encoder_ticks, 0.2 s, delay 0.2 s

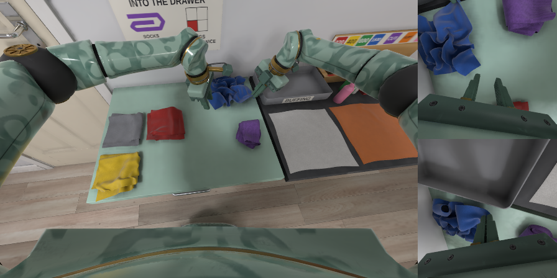R joints 90 28 -95 54 -96 78 -126, 644 -189 807, 4 33 -94, -81 -54 -22, 2. L joints 94 14 -95 76 -118 81 -66, 572 2 839, 10 -21 -97, -95 26 -15, 33. Torso joints 254. Base. Head 0 60. Camera 168 0 1271, 50 0 -87, 0 -100 0
3074,2363,967,2666,951,2932,616,2,3112,2204,965,2917,700,2964,1302,33,254,0,0,2048,2047,2734

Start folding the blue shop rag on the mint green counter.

3044,2401,1019,2649,1024,2951,655,0,3116,2123,946,2789,716,2992,1253,33,254,0,0,2048,2047,2735
